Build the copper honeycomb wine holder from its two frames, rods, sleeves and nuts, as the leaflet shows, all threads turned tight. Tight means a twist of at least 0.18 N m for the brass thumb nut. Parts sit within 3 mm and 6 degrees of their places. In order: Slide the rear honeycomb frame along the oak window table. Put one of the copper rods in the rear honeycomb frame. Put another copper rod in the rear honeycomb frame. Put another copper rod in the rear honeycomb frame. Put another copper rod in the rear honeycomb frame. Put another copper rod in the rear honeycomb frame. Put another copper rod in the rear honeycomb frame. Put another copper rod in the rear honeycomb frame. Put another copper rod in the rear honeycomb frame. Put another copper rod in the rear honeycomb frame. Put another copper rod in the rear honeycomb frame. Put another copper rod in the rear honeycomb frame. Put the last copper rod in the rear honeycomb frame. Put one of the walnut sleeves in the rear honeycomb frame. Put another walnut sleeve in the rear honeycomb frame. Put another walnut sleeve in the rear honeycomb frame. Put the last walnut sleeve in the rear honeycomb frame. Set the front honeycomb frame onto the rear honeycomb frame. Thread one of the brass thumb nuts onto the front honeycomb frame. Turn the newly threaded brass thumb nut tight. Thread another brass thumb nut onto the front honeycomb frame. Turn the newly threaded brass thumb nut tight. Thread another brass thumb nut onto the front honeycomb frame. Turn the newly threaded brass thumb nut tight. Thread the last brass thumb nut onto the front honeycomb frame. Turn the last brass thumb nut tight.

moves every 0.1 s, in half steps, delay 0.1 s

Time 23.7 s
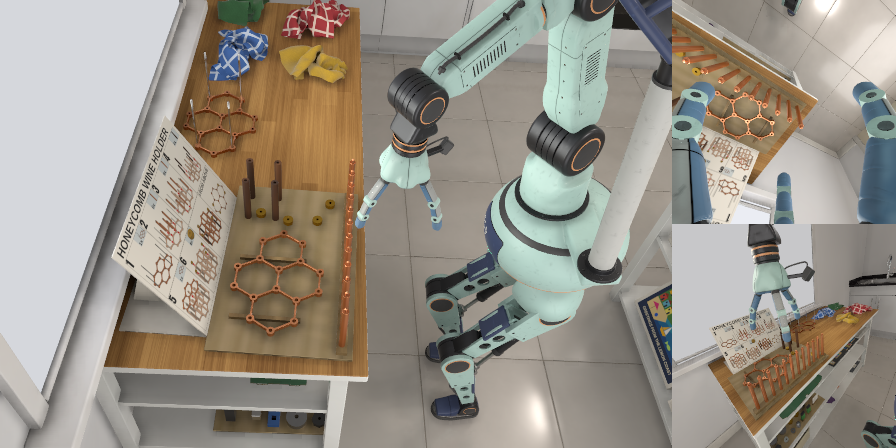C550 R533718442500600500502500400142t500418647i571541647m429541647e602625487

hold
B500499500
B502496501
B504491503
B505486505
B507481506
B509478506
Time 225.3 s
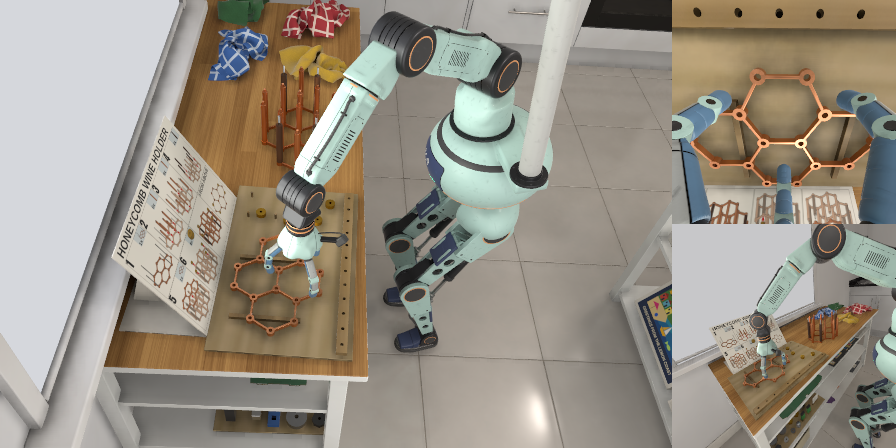C550 R487788455500600500447501415115t500434647i557533646m444532647e534670504

hold
hold
R498512502t500506500i495498500m503498500
R496526501
R496534501i495497500m503498500
R498534502500502500500i495497500m503498500
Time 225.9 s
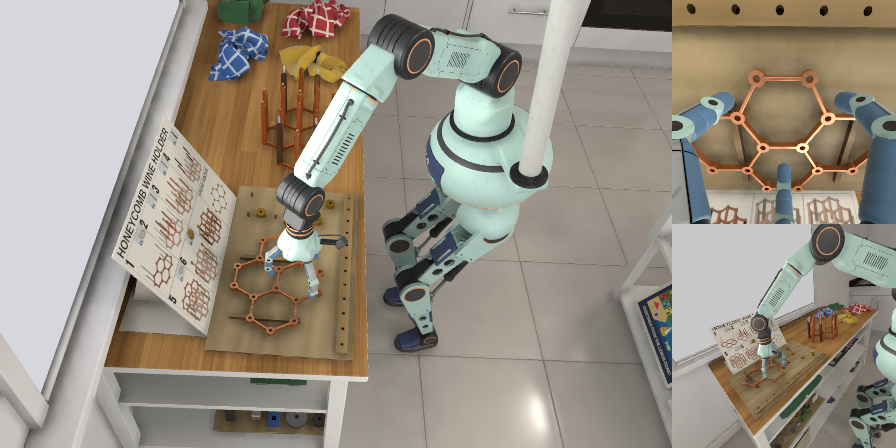C550 R487791455500600500447500415108t500439647i553531646m446531647e532673503

R500526500t500501500i495497500m503498500
R500516500t500496500i495497500m503498500
R500508500i495497500m504498500
Rt500497500i499500500
Rm504498500
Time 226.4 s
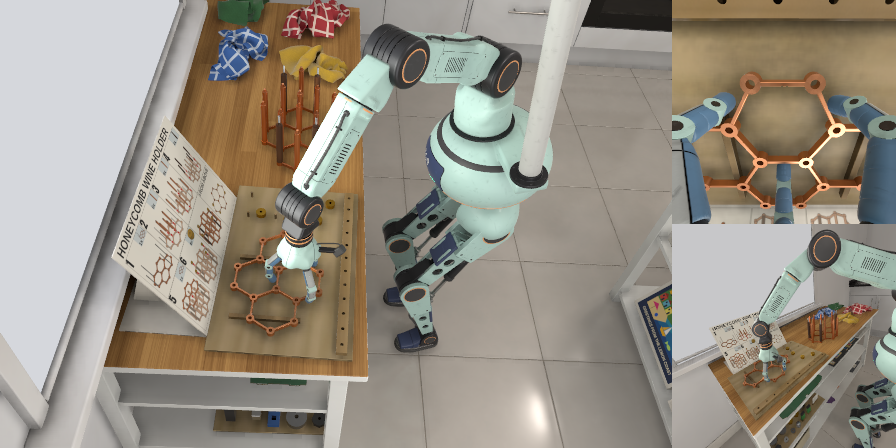C550 R487796455500600500446500416102t500436647i549528646m450528647e531676502

Rt500507500i494497500m504498500
Rt500518499i480489498m518490498
Rt500530497i465480492m533481493
Rt500536494i455474485m544475486
R500498500
R500486500
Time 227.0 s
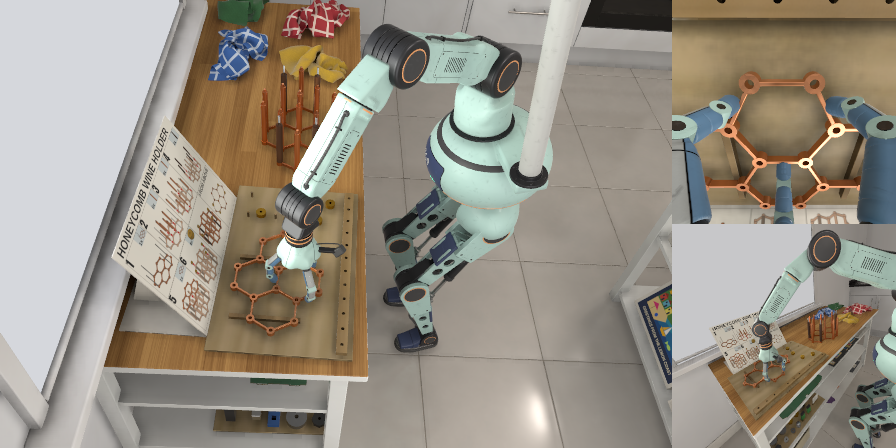C550 R487796455500600500446500416094t500443647i547527646m452527647e531676502

R500472502
R500452504
R501436508
R501422524
R503418545
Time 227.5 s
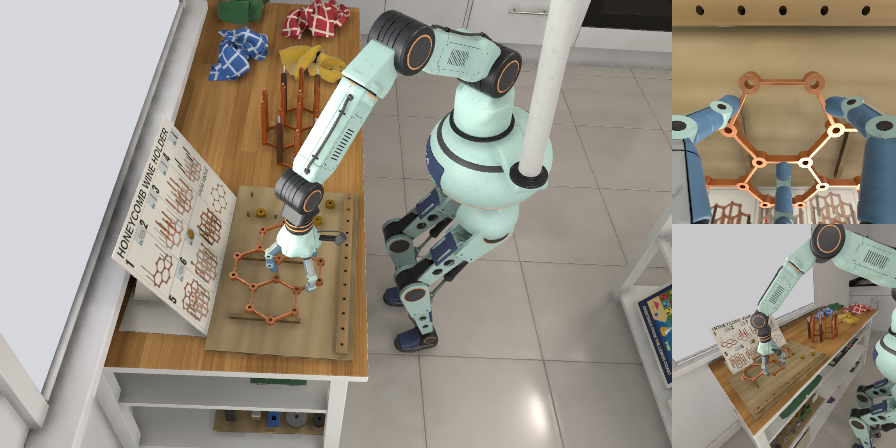C550 R487783457501600500446500416094t500443647i546527646m452527647e534666507

R502422567500498502500
R504434583
R504446595
R503454603
R505462605502498500500
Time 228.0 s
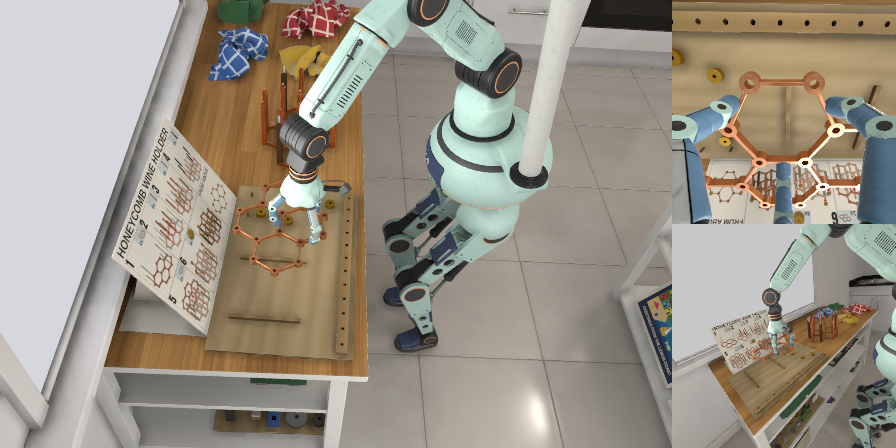C550 R488767480500600499447499415094t500443647i546527646m452527647e540648523

R505468607
R503470609
R503470611
R505472607502498500500
R505472607i456476485m544477486
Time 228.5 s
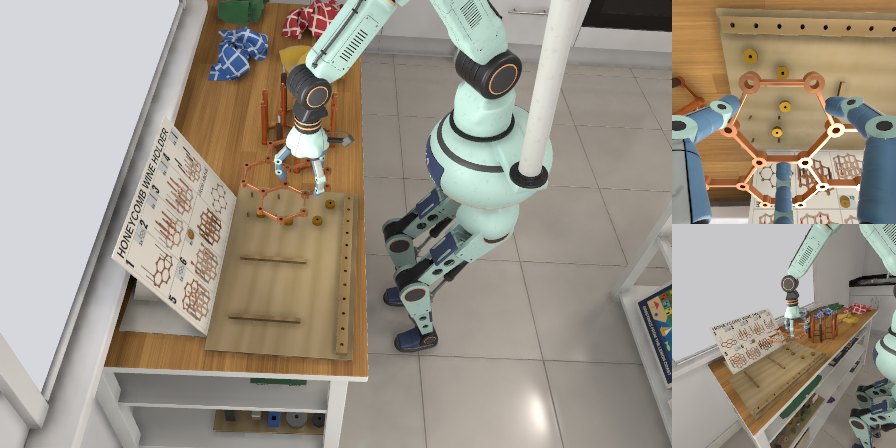C550 R490759510501600499448500414094t500443647i546527646m452527647e547638539

R503472607
R503470609
R505470609
R505472609502498502500
R503472609
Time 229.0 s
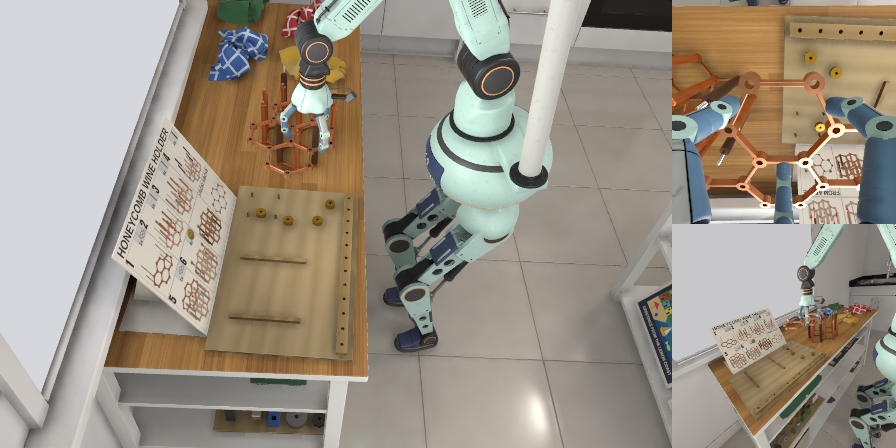C550 R491752539500600499449499414094t500443647i546527646m452527647e555631551

R503472607
R503472609
R505474607
R505480609502498500500
R503490609
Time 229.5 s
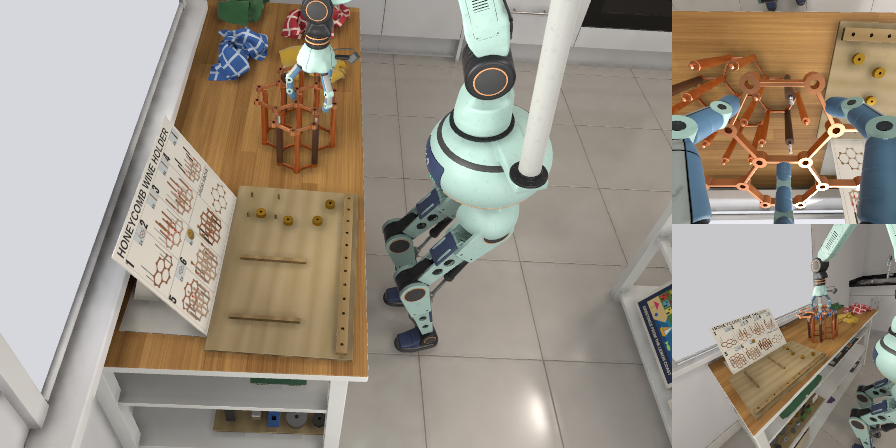C550 R493745569501600499450499413094t500443647i546527646m452527647e560629559

R502508599
R502522583
R499536554
R499544528
R499538510
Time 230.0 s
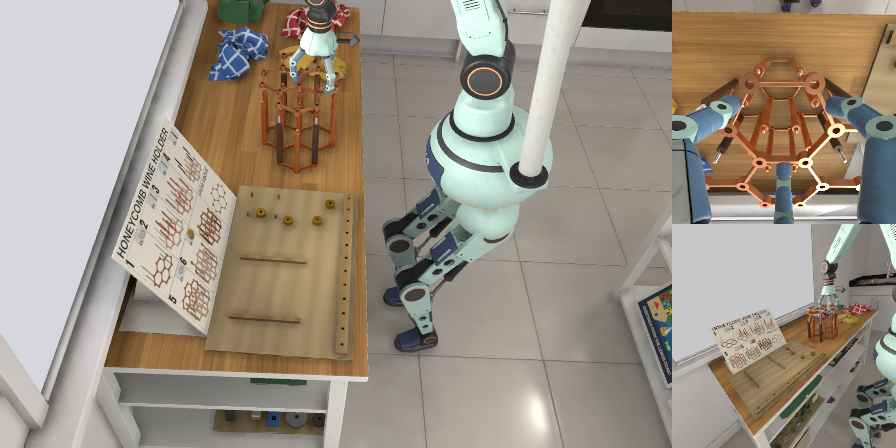C550 R494753587501600499450500413094t500443647i546527646m452527647e554632565

R500524504
R500510500502500502500
hold
hold
hold
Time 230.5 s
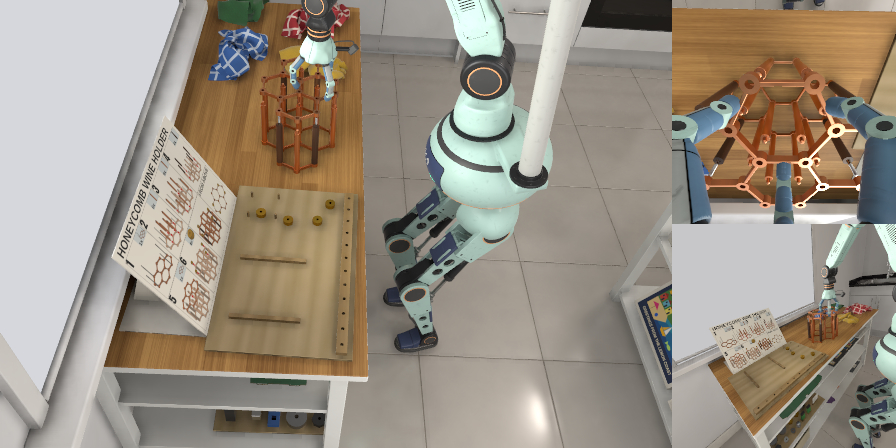C550 R494756588501600500450500413094t500443647i546527646m452527647e552633566

R500502500501500504500
R500506498
R500504498500500504500
Rm545478486
hold
hold
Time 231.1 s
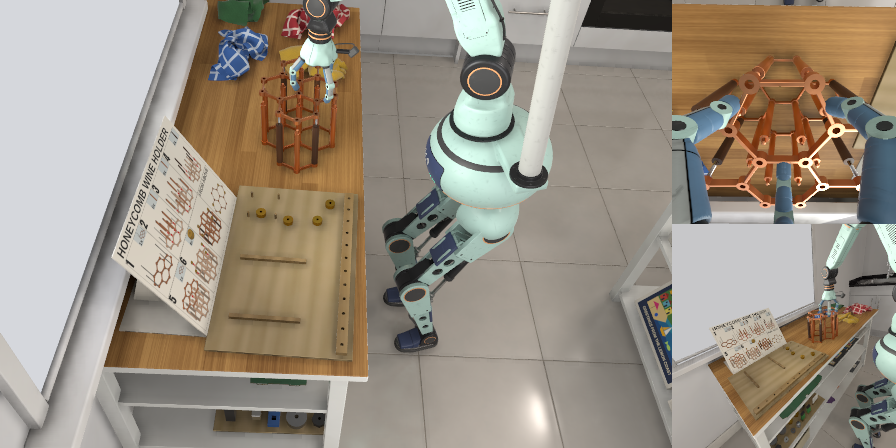C550 R494758587499600500450500413094t500444647i546527646m453527647e552633566

hold
R500500500
R502502498502500500500
R502502498
R500504500
R500506500
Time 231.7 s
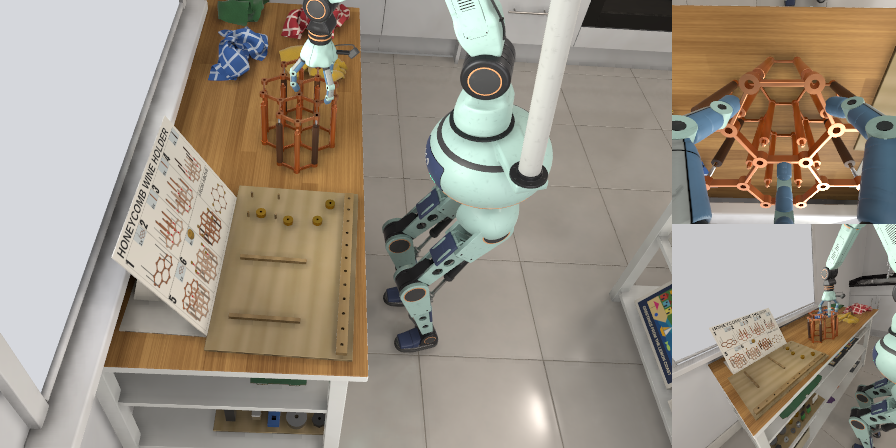C550 R494759587500600501450501413094t500444647i546527646m453528647e551633566

R500508500
R500508500
R500508500
R500506500
R500506500
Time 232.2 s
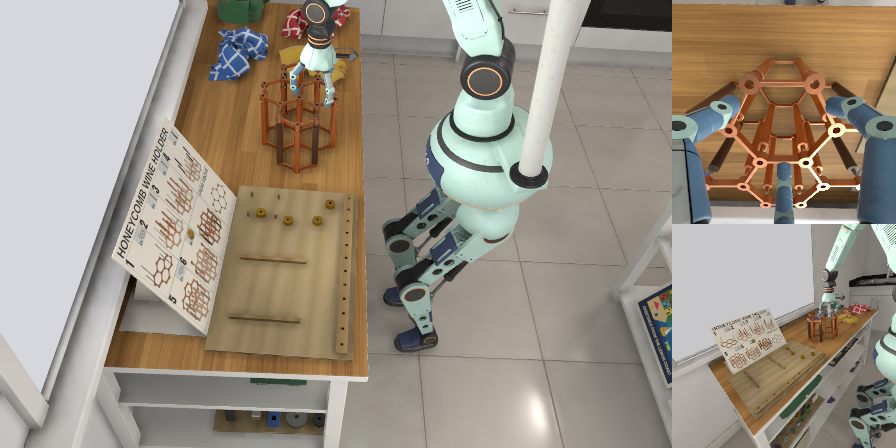C550 R494762587500600501450501413094t500444647i546527646m453528647e549635566

R500504500
R500504500
R500504500
R500504500
R500506498
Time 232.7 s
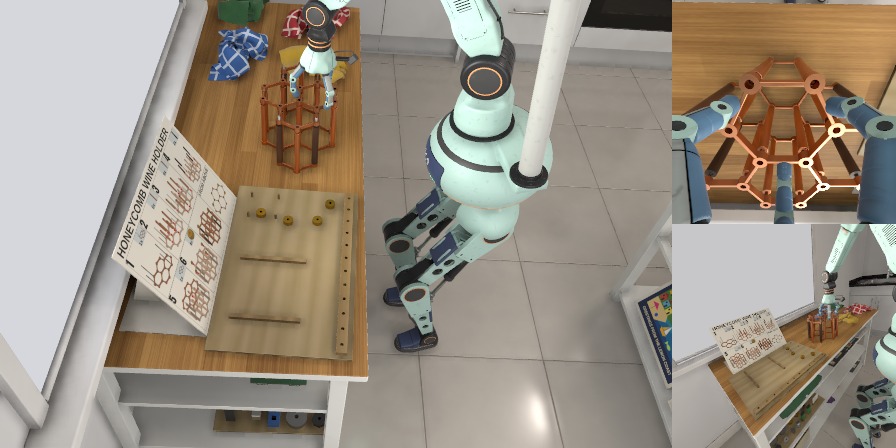C550 R494764587500600501450501413094t500444647i546527646m453528647e548635567

R500508498
R500508500
R500504500i455477485
hold
R500502500
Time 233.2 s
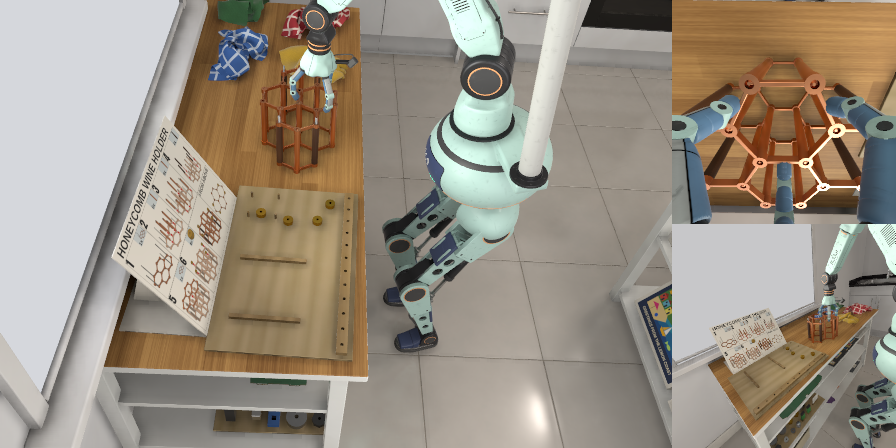C550 R494765587500600501450500413094t500444647i546527646m453528647e546636567

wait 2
R500504500500500500500t500527497i462480492m538481493
Rt500515501i475487498m526487498
Rt500497504i498499505m502500505
Rt500480502i519510502m486508502
Rt500476499i519511500m480511499
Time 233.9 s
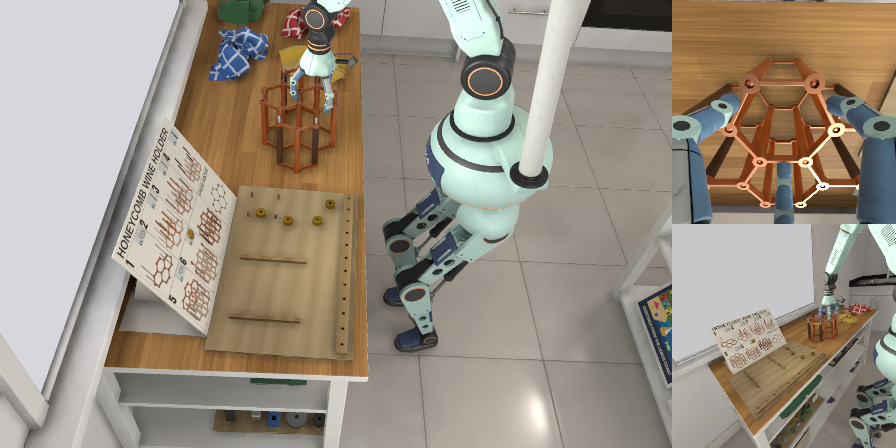C550 R494766587500600501450500413104t500437650i550529650m450530650e546636567

Ri518510497m482510497
Rt500494498i511506497m487507497
Rt500497499
Ri504502499
R500496500t500504499i496498499m504497499
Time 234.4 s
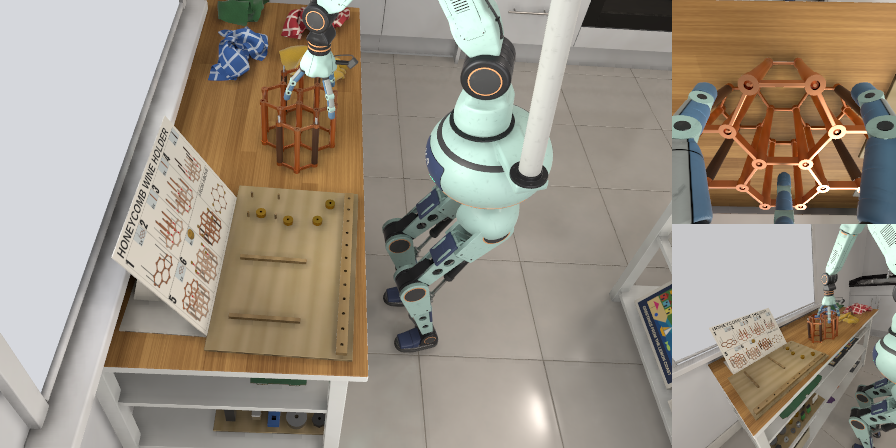C550 R494766587500600501450500413142t500418647i570541647m429541647e546636567

R500480500t500513500i490494500m510494500
R500462496500496500500
R505454474500480500500t500510499i491495499m509495499
R511456447500462500500t500506499i491495499m509495499
R514466421500452500500t500505500i490495500m510495500
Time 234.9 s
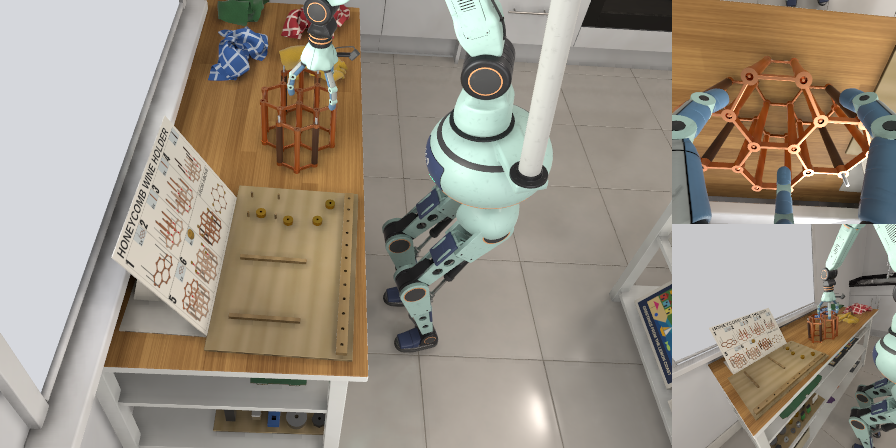C550 R495757581499600501464500407116t500434646i557533647m443533647e554632563

R518480405500450498500t500505500i489494500m511494500
R518490399498450498500t500506500i489494500m511494500
R519496398498448500500t500507500i490494500m510494500
R519500398498448500500t500508500i490494500m510494500
R519504398498448500500t500509500i490494500m510494500
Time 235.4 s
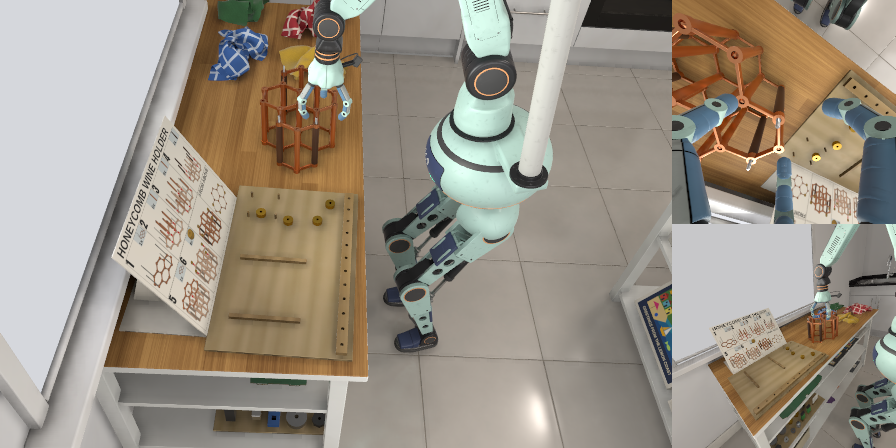C550 R499754554499600501512501401087t500443647i542524647m458524647e560629555

R519514398498448498500t500509500i490494500m510494500
R519524398498448498500t500509500i490494500m510494500
R516538405498448500500t500511500i490494500m510494500
R515554413498450500500t500512500i491494500m510494500
R513572429498450500500t500512500i496497500m504497500
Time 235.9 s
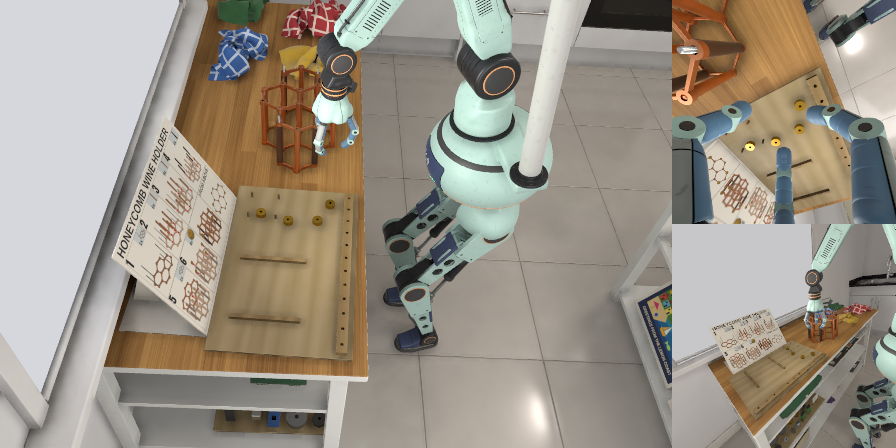C550 R504762528500600501557501418053t500459647i527516647m473516647e555632547

R509586443498448500500t500512500i496498500m504498500
R505592462498448500500t500503500i496498499m504498499
R503592476498448500500t500511496i482490493m518490493
R501580490498450500500t500504499i496498499m504498499
R502566498500452500500t500514496i487493494m513493494
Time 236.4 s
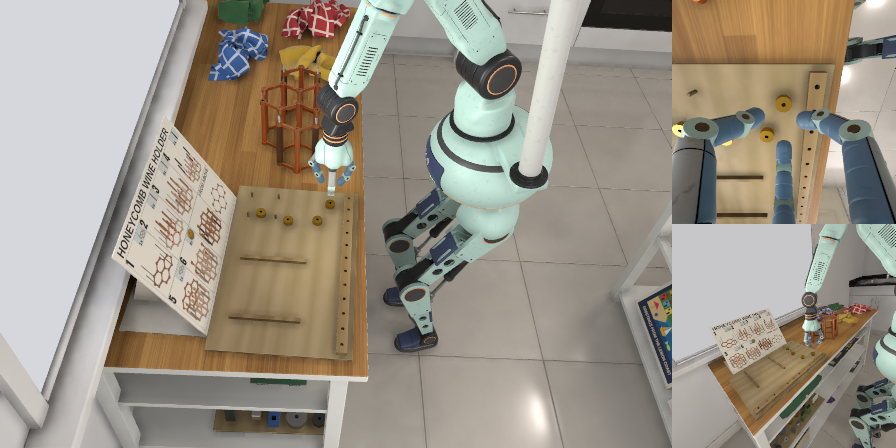C550 R505785518500600501589500455024t500473644i515508643m485509643e539644536

R500548500500468502500t500499502i509505503m491505503
R500532500498486502500t500498502
R500516500i510506504
R500504500500500500500
hold
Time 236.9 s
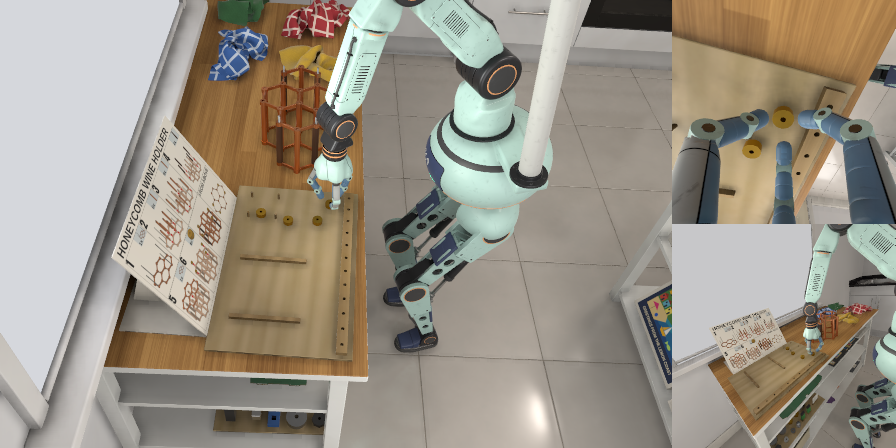C550 R505793518500600500595500469037t500473646i523513646m477513646e534649534

hold
R498518504t500505500i496498500m504498500
R495532507m508495500
R497528506t500505500
R500514502t500505500i496497500m504498500
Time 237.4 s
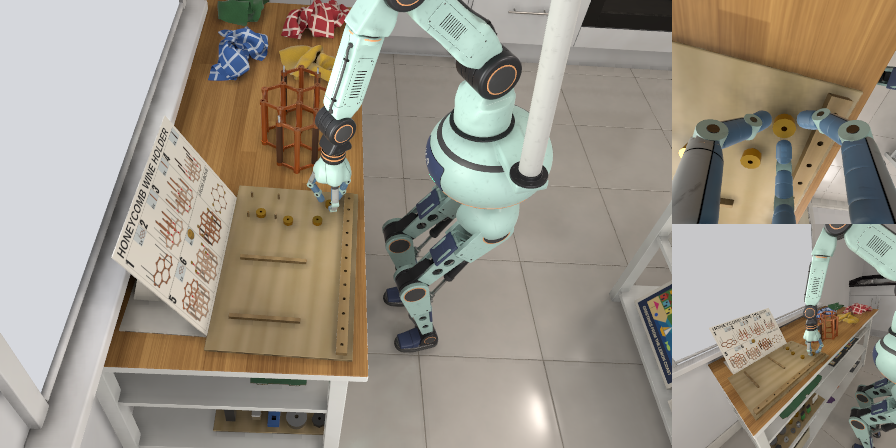C550 R505797519500600500595500469028t500478646i520512646m482510646e531652533

R500506500t500505500m499501500
Rt500503500i496498500
Rt500502499i497498499m504498499
Rt500503498i494497497m508495497
Ri496497497
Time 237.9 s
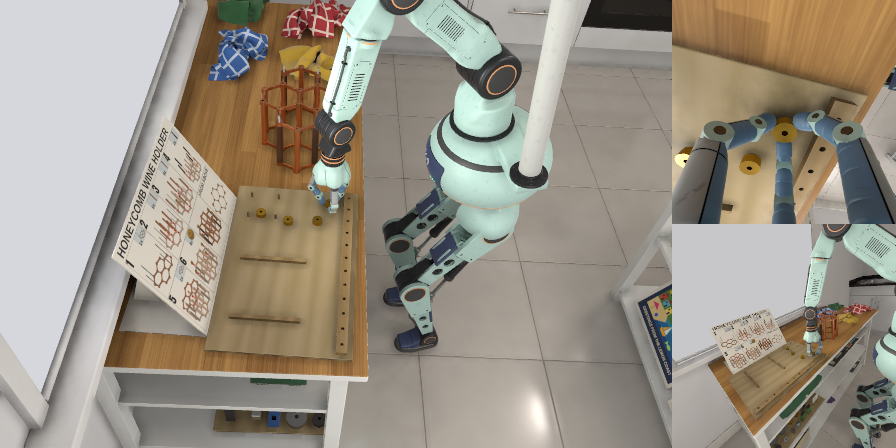C550 R505798519500600500595500469022t500482646i517509646m483510646e530653533

R502496500t500504498i495497497
R500480500t500505498i494497497m508496497
R500462504500502500500
R496448520500504500500
R490436535500508500500i493497497m508495496
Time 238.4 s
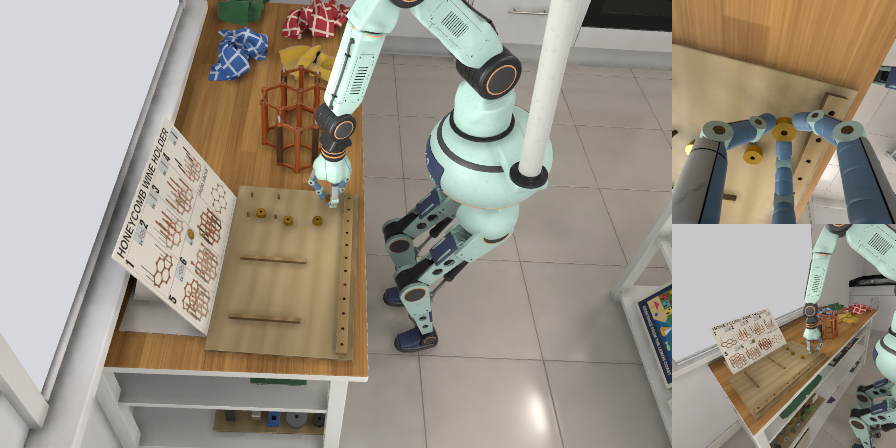C550 R504791521500600500595500467021t500482646i516509646m484509646e535648536

R486430551500510500500
R485428561500510500500t500506497m509495495
R482428566500510498500t500507497i491496496m510494495
R482428568502508498500i490496495m511494494
R479430570502508500500
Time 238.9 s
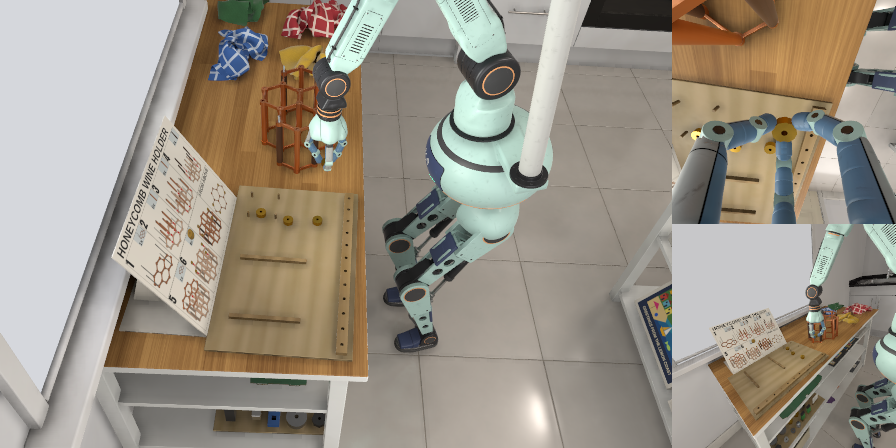C550 R500771537500600500591500459020t500483646i516509645m484509646e547636548

R481432570502510500500t500507497
R482436568500510500500
R482442566500510498500
R483454560502510498500
R486470549502508500500
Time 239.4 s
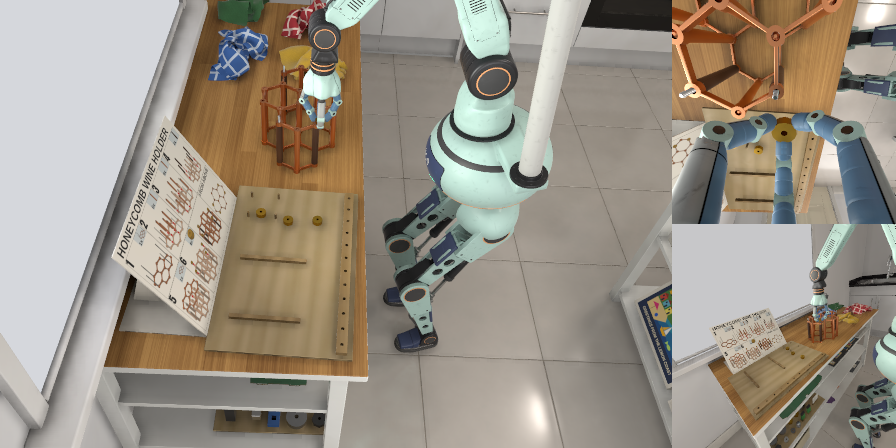C550 R495755556500600500587500450020t500483646i516508645m484509646e557630556

R490494529502506500500
R497512512
R498514502500502500500
R500504500500502500500
hold
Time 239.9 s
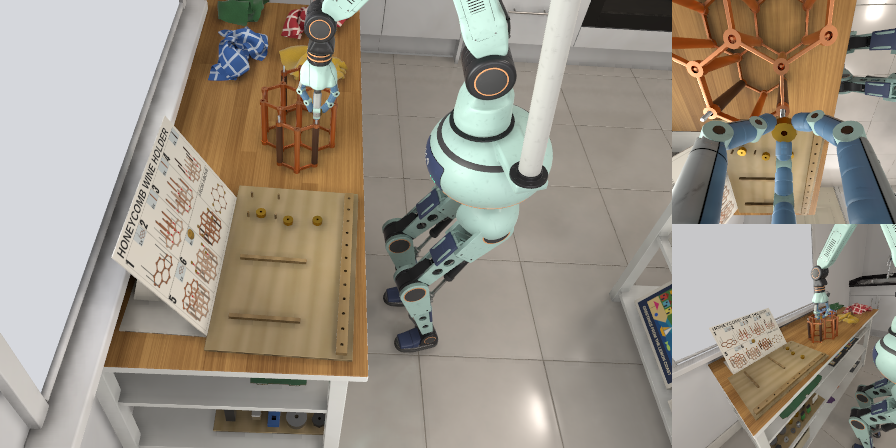C550 R494755559500600500585500447020t500483646i516508645m484509646e556631557

Ri491496496m511493494
R500502500
R498504500500500502500
R498506502498500504500
R498508502496500503500
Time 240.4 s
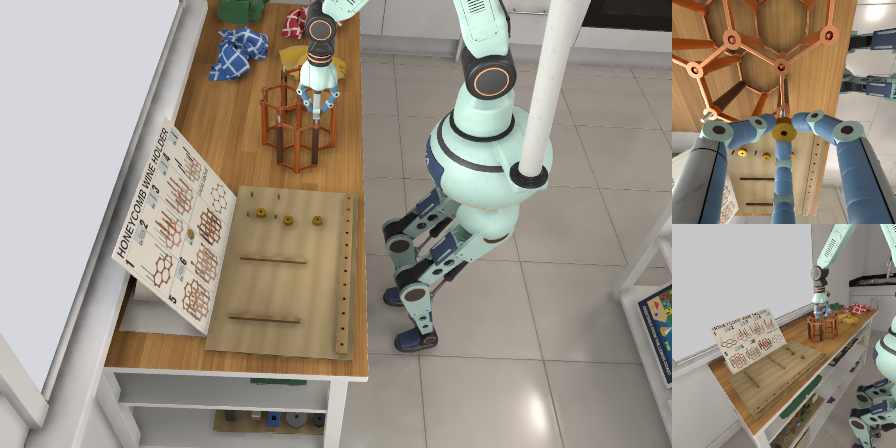C550 R494756560499600499585501447020t500482646i516508645m484509646e555631557

R498508502
R498506502498500502500
R500506500
hold
hold
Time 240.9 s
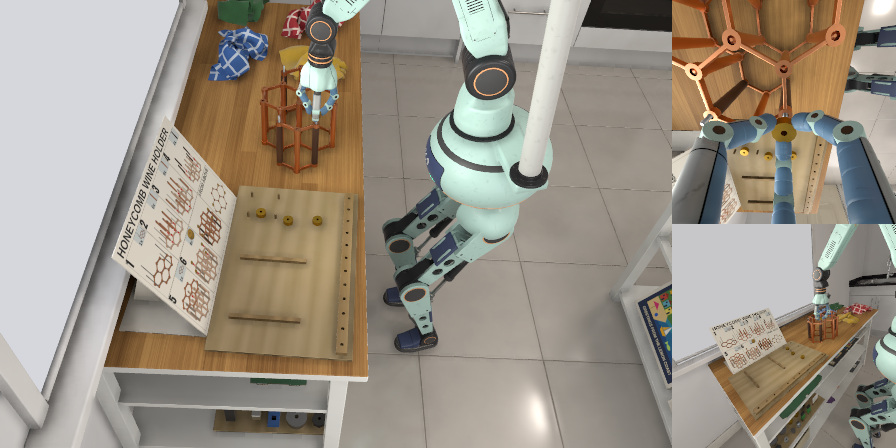C550 R494758560497600497585501447020t500482646i516508645m484509646e555631557

hold
R500500500
R500502500
R500504500
R500504500
R500506500
R500508500t501507497i492496497m512493494
R500508500
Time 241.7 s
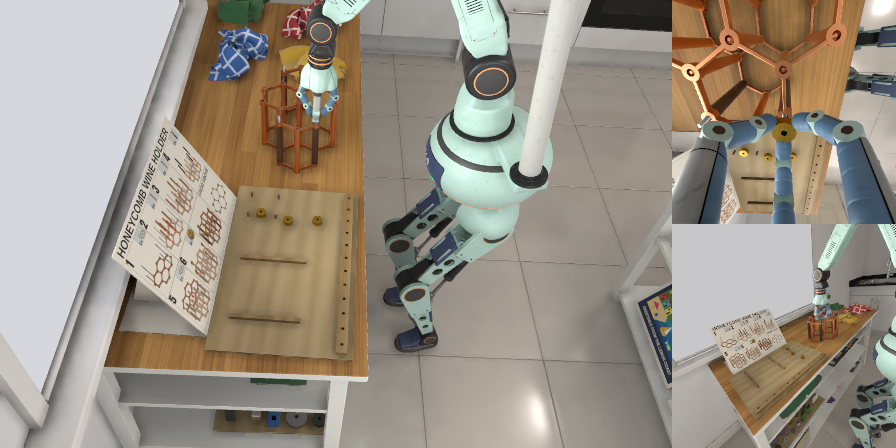C550 R494759560497600497585501447020t500482646i516508645m484509646e553632557

R500508500
R500510500
R500510500
R500508500
hold
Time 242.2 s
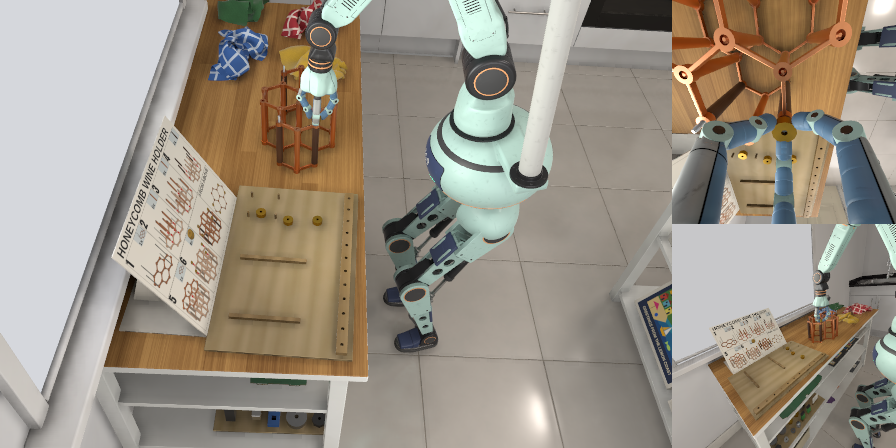C550 R494761560497600497585501447020t500482646i517508646m485509646e552633557

hold
R500502498504514497500
R500502498507536493500
R500502500505564495500
R500502500500590498500t501508496i490498496m510492494
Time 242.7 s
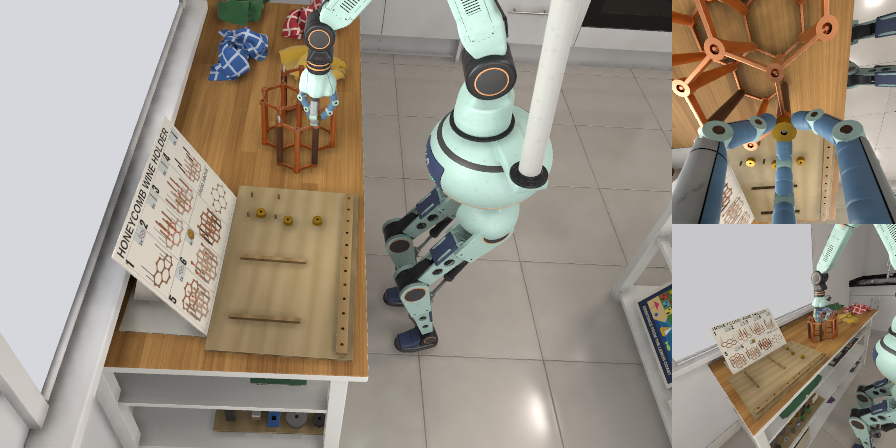C550 R494761560500600501568500427020t500482646i517507646m485509646e551633557

R500502500500602500500
R500502500500606500500
R500502500500606500500t501507497i490498496
R500502500500606500500
R500502500500606500500
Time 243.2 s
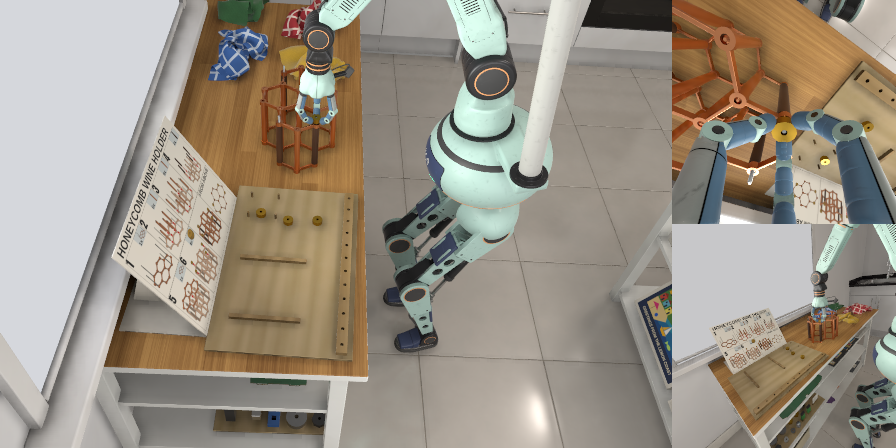C550 R494761560500600500479500402020t500482646i517508646m485509645e551633557

R500502500500606500500
R500502500500606500500
R500502500500604500500
R500502500500606500500
R500502500500606500500
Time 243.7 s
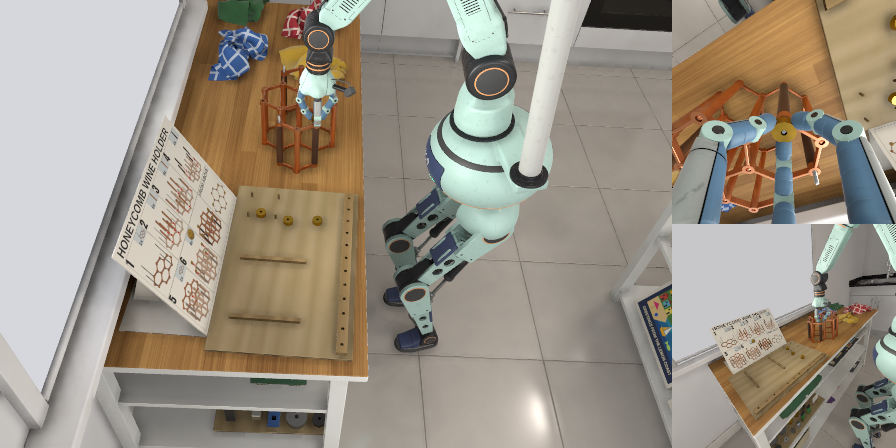C550 R494761560500600500407500463020t500482646i517508646m485508645e551633557

R500502500500606500500
R500502500500606500500
R500502500500604500500
R500502500500606500500
R500502500500604500500
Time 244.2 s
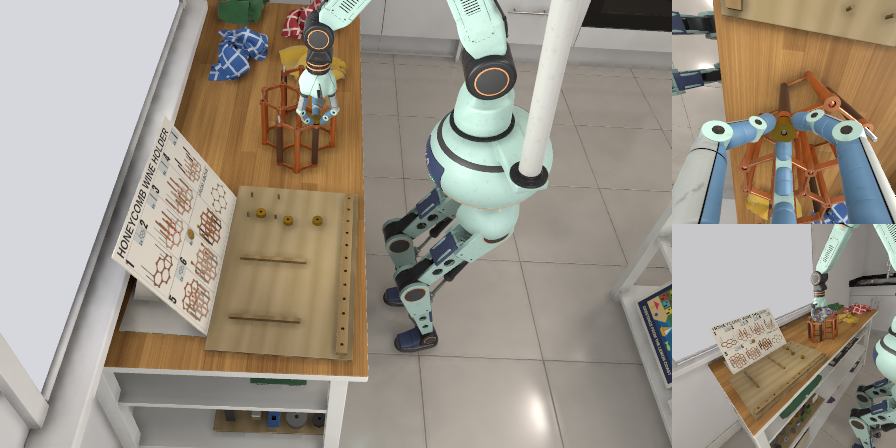C550 R494762560500600500418500557020t500482646i516508646m485508646e551633557

R500502500500604500500
R500502500500606500500
R500502500500606500500
R500502500500604500500
R500502500502604500500
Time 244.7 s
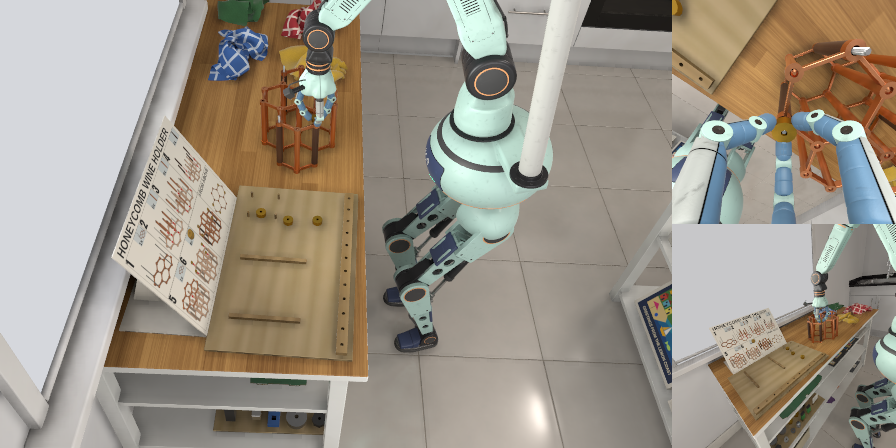C550 R494762560500600500502500600020t500482645i516508646m484509646e551633557

R500502500502604500500t501507497m510491494
R500502500500606500500
R500502500500604500500
R500502500500606500500
R500502500502606500500
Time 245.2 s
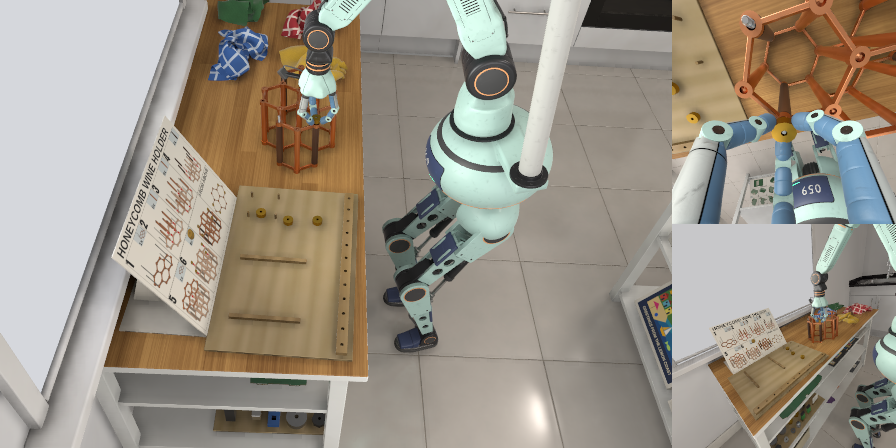C550 R494762560500600500584500555020t500482645i516508646m484508646e551633557

R500502500502598500500
R500502500500562500500
hold
hold
hold
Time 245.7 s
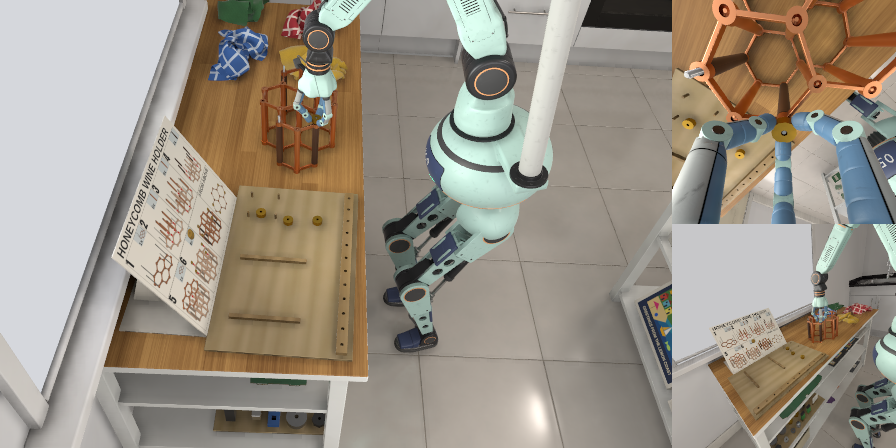C550 R494762560500600500599500511020t500482645i516508646m484508645e551633557

R500502500500498500500t501504498i495499498m506496497
R500502500500492500500t500499500i499500500m501500500
R500502500500480500500t500498500i502501500m498501500
R500502500500464500500t500496500i503502500m497502500
R500502500500434500500
R500500500500406500500
